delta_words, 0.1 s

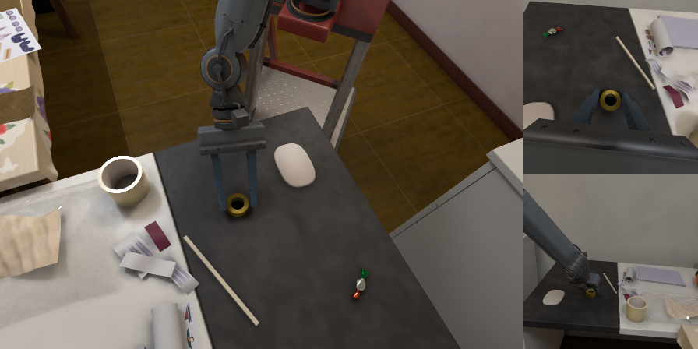R -13 606 267, 11 76 -64, -98 -1 -18, 55. Camera 634, 5 87 48, 100 -6 0

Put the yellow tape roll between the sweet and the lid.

R down 8 near 2 tipaway 0 close 3
